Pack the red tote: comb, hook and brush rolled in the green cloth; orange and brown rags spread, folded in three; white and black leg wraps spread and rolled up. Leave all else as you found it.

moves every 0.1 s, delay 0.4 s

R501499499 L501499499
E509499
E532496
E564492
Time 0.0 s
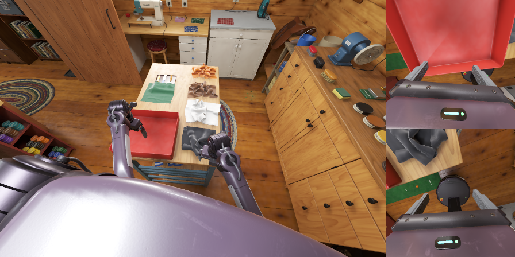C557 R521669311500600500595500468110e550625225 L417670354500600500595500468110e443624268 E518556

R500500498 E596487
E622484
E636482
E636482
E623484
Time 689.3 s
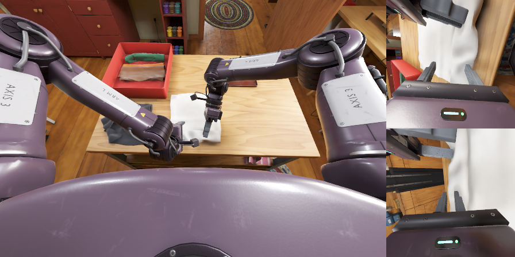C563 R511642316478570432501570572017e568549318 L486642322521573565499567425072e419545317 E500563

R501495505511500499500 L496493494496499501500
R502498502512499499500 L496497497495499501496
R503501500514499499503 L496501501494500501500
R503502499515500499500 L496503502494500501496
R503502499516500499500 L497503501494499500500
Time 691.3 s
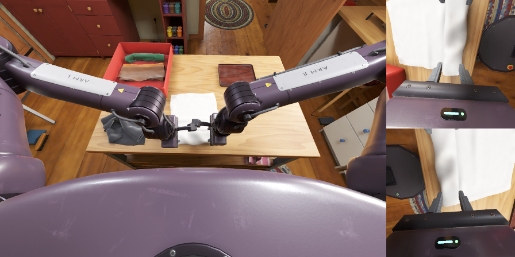C563 R516636314486594530502470595039e590537309 L481636314514594531498532405041e403545310 E500563

R500502501500500500503
hold
hold
hold
hold
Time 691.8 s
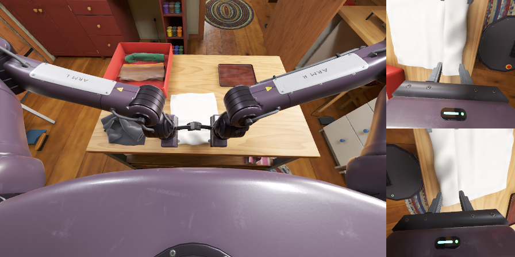C563 R516636314486594531502469595042e590537309 L481636314514594531498531405041e404545310 E500563

L499503502
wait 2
L500502502
hold
R500503501500500500497 L500503501
R500509499 L500509498e505500503
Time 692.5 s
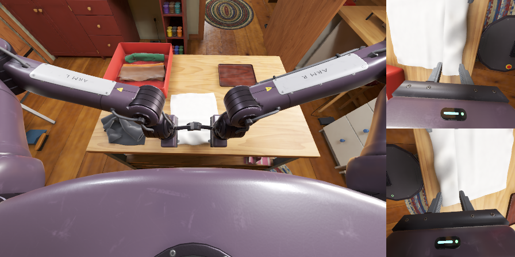C563 R516636314486594531502469595042e590537309 L481636314514594531498531405041e403545310 E500563

R500515497 L500515496500500500497e507503505
R500518496 L500517495
R500518496e492506505 L499517495
R500514499 L499515497
R501512502 L500512501
R501511503 L500511503
R501510503 L500511504
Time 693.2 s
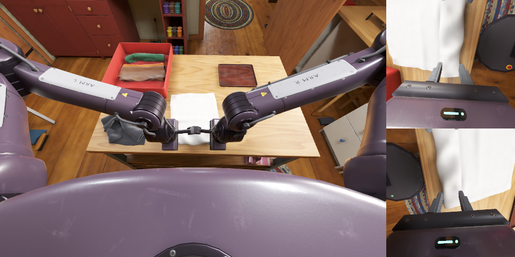C563 R516642312486594531502469595039e588541311 L481642312514594531498531405040e405549311 E500563

R500510503 L499511503
R500510503 L500510503
R500507502 L500507502
R500504502500500500496 L500503501500500500496
R500502501
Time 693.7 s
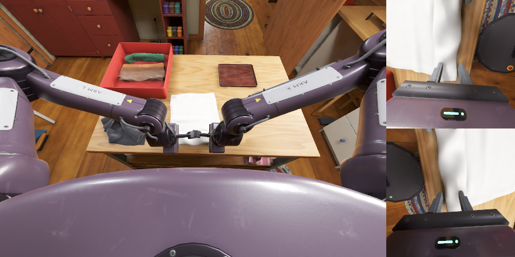C563 R516647313486594531502469595039e588544311 L481648312514594531498531405038e405552311 E500563

R500502500 L500503500
R500503500 L500504500
R501503499499500500496 L500503500499500500496
L500504499
R500503500500500500496 L500503500500500500496
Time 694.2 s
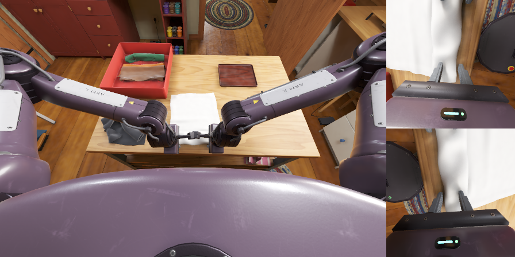C563 R516649313486594531502469595035e587546311 L481649312514594531498531405034e405553311 E500563

R500503500 L500504499
R500503499500500500496 L500504499500500500496
hold
R501503500499500500496 L500504499499500500496
R501503499
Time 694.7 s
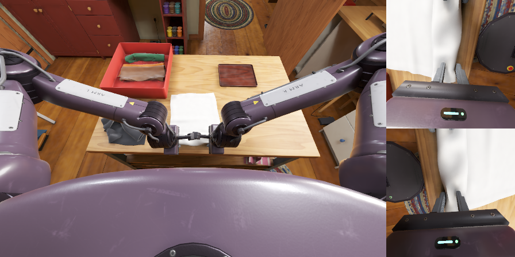C563 R516650312486594531502469595027e587546311 L481650312514594531498531405026e405553312 E500563

R500503499500500499496 L499504499500500500496
R500504500
R500503501499500500496 L499504500499500500496
hold
R500503501500500500496 L499503501499500500497
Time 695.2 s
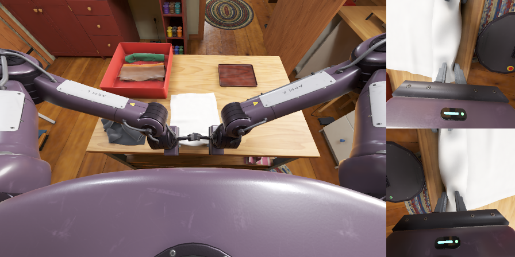C563 R516650311486594531502469595017e587546312 L481650311514594531498531405016e406554312 E500563

hold
R500504501499500500497 L499504501499499500497
hold
L500504502500500501497
hold
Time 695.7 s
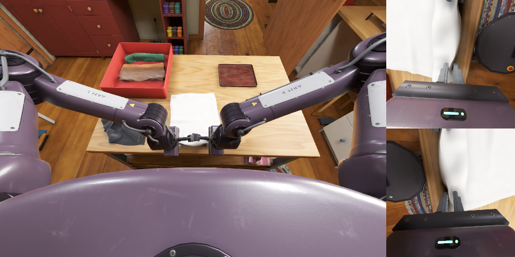C563 R515650311486594532501468595012e586546312 L481650311514594531498531405012e405554312 E500563

R501504502499500500497 L499504502
L499504502499500500500
L499504502499500500497
hold
hold
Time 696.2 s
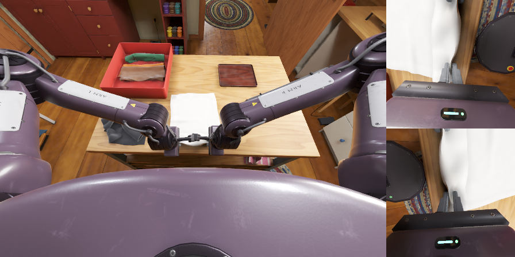C563 R515650311486594531501469595010e587546312 L481650311514594531499531405007e406554312 E500563

hold
R501501501495500500500 L499500502495500500500
R501497500490500500500 L499496502490500500506
R500495500488500500497 L499495502488500500500
R500494501488500500500 L500494501488500500500
R500494502488500500500 L500494502488500500500e499488500
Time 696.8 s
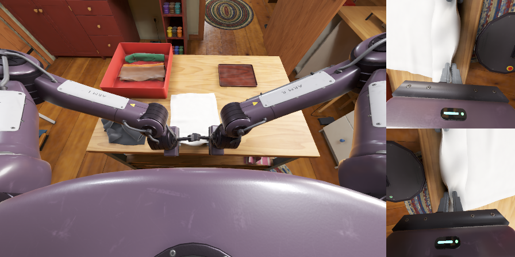C563 R516650311486594530501470595010e588546311 L481650311514594530498530405005e405553312 E500563

R499496503488500500500e501491499 L500496503488500500500e501492500
R499497504488500500500 L501497504487500500500e500496500
R500497505487500500500 L500497504487500500500e501496500
R500497504487500500500 L499497504488500500500
R499497504488500500500 L500497504488500500500
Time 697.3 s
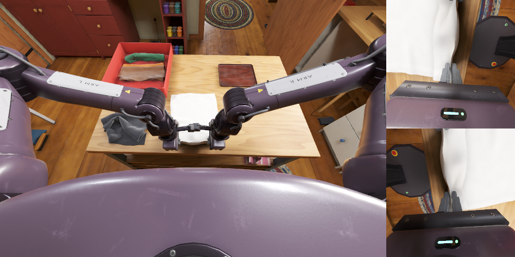C563 R516646311486599509501491600007e590542309 L481646311514599509498509400005e403549311 E500563

R499498505487500500500 L500498505487500500500
R500499508486500500500 L500499506486500501500
R500499509486500500500 L500499508486500500500
R500499508486500500500 L500499508486500500500
R499498508486500500500 L500498508486500500500
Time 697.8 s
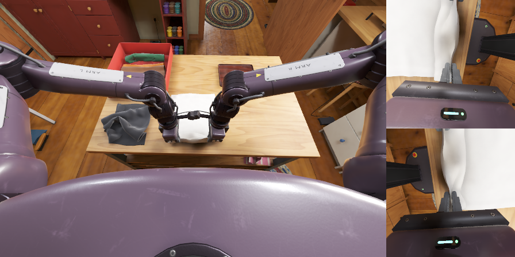C563 R516643313486598486501515599007e588542310 L481644312514598485499485401005e405549311 E500563

R499499508486500500500 L500499508486500500500
R500502510485500500500 L499502509486500500500e517494507
R500505512485500500500 L499505511485500501500e524493510
R500506513484500500500 L500506513484500501500e531498508
R501507513484500499500 L500506513484500500500e532502508
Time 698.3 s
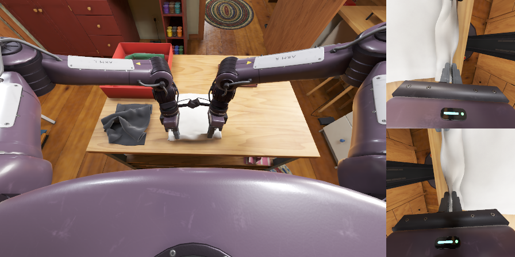C563 R515642316485591461501540592007e581544314 L480642316513591460499460408005e413550315 E500563

R499506513488500500500 L500506512488500500500e528501506
R499509510491500500500 L499509509491500500500e523501503
R500510508493500500500 L499510508492500500500e522503502
R500509509494500500500 L500509509494500500500e519502501
R500506508496500500500 L500506507
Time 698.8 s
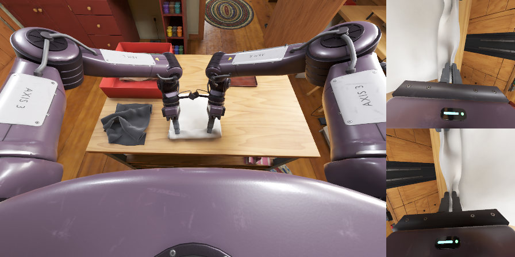C563 R515643322485575435501565576007e562548318 L480643321513575435499435424005e433550319 E500563

hold
L500503503499499500500
hold
hold
R500504504 L500504508
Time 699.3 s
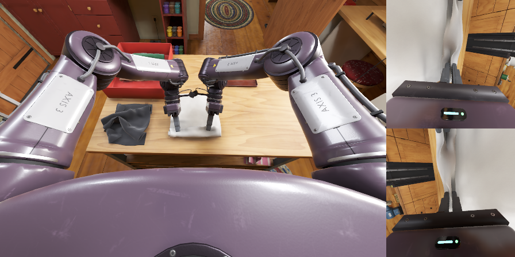C563 R515646325485569429501572570007e550552319 L480646324513569429499429430005e444552320 E500563

R500504505500500500500 L500505513500500501500
R500505506501500500500 L500505515501500501500
R500505506 L500505515501500500500
L500504511
R500503503500500499503 L500503506500500500510
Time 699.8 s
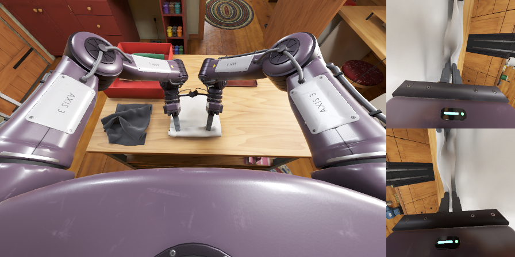C563 R515646326485569429501571570007e550552319 L480647326513569429500428430005e447552320 E500563

R500502503 L499502503500500500506
R500501502500500500514 L499501502500500500516
R500500501 L500501502
R500500501 L500501502
R500501502
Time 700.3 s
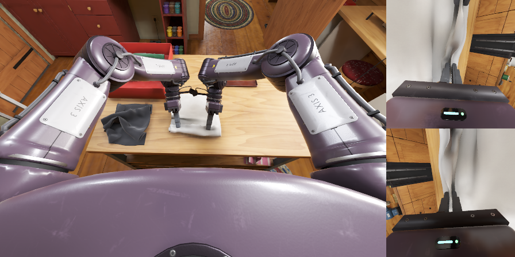C563 R515647327485570431501570571011e550552319 L480647329513570430499429429008e450553319 E500563

hold
hold
R500502505500500500503 L500503505501500500500
R500500513506500500500 L500501512506500500500
R500498520512500500505 L500498520512500500506
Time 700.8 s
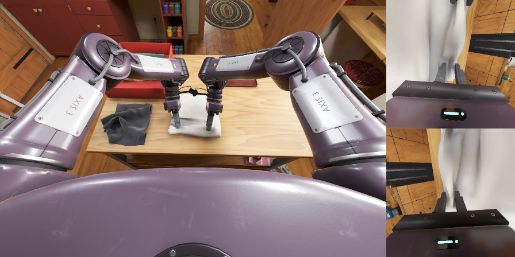C563 R515646326485571431501570571021e551552319 L480646329513570430499430429020e449552320 E500563

R500493519514500500500 L500494519514500500500
R500490514513500500507 L500490512513500500508
R500488512513500500500 L500487509513500500500
R500488509512500500504 L500488507513500500509
R500490503513500500500 L500491500513500500500
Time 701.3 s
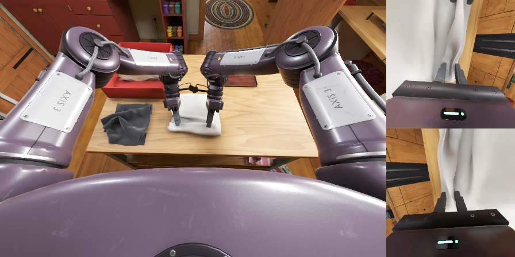C563 R515644331485580442501559581026e559548319 L480644334513580441499441419021e441548320 E500563

R500492497515500500503 L500492494515500500504
R500492493517500500500e536484486 L500492491516500500500
R499492492517500500504e533482485 L501492490517500500504
R499492492516500500500e528486486 L500492490516500500500
R500493492516500500500 L500493491515500500500
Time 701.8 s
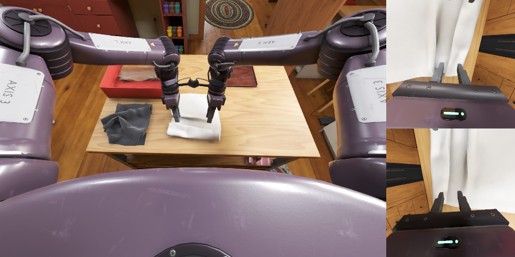C563 R515637333485592465501536593036e575541315 L480637334513593464499464407036e422540317 E500563

R500497492515500500500 L500497492515500500500
R500502492513500500500 L500503491513500500500
R500505492512500500500 L500504491512500500500
R500505492512500500500 L500505491513501500500
R500504491512500500500 L500504492513501500500
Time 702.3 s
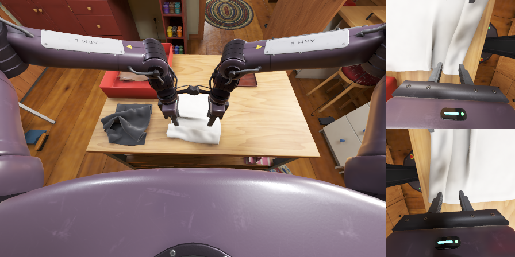C563 R515632329486599496501504600040e588535309 L480633329513599495499495400040e408535311 E500563

R500504491513500499503 L500504491512500500500e499496498
R500504491513500499500 L500504491512500500500e503495500
R500504492512500500500 L500503492512500500500
R500503496507500501500 L500503496507500500500
L500503500502500500500
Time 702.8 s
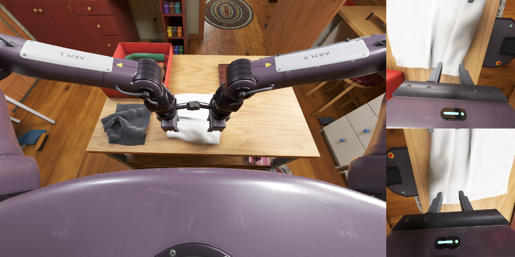C563 R515634324486597520501480598040e591535308 L480634324514597519499520402040e405535310 E500563

L500502502
hold
hold
hold
hold
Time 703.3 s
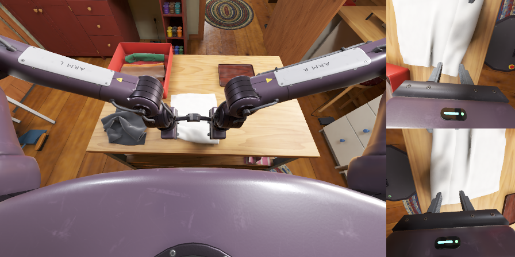C563 R515634321486594531501469595043e590536308 L480634321514594530499531405040e405535310 E500563

hold
R500501501
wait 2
R500502501
hold
R500503500 L500503501
R500508495 L500508500
R500513489e493501504 L500513498
R499514487 L500514497
R500514487 L499515498
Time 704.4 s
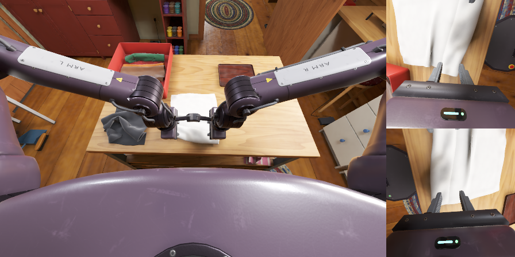C563 R515634321486594531501469595043e590536308 L480635321514594530499531405040e405535310 E500563

R500515487 L499515498
R500515489 L500514498
R500514494 L500513500
R500512500 L500512503
R501511503 L500511503
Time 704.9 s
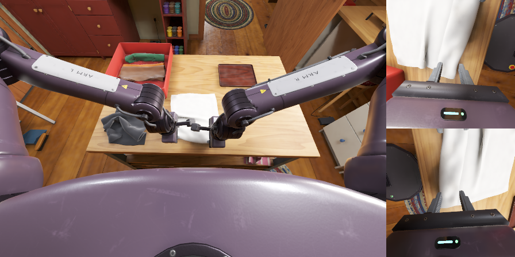C563 R515641313486594531501469595043e588539310 L480641320514594530499531405040e406540311 E500563

R501510504 L500511503
R500510504 L500511503
R500510503 L500510503
R500507502
R500503501500500500496 L500503501500500500496
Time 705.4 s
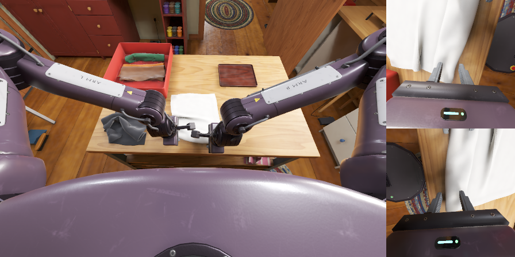C563 R515647312486594531501469595043e587544311 L480647320514594530498531405040e407544312 E500563

R500502500 L500502500
R500503500 L500503499
R500503500
R500503500500500500496 L499503500500500500496
R500503499 L500503499
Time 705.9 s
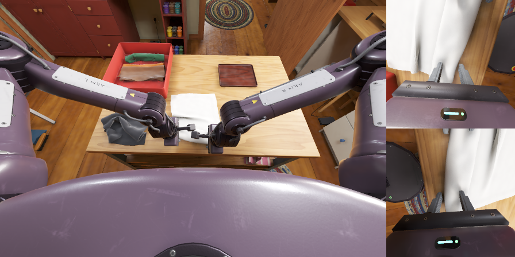C563 R515649313486594531501469595043e587545312 L480649320514594530498531405040e407545312 E500563

R500503499500500500496 L500503499500500500496e503498502
R500503499 L500504498e503497501
R501503499499500500496 L500503499499500500496
R501503498 L500504499
R500503499500500500496 L500503499500500500496
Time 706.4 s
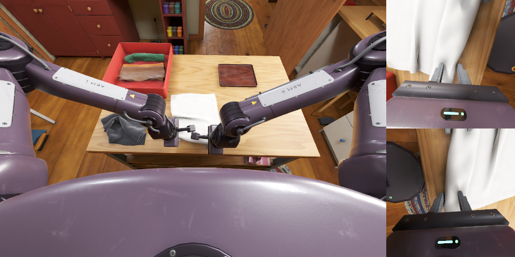C563 R515650312486594531501469595031e586546312 L480650319514594531499531405029e408545313 E500563

L500504499
R500503500500500500496 L500504500500500500496
R500503500 L500504500
R500503500499500500496 L500503500499500500496
hold
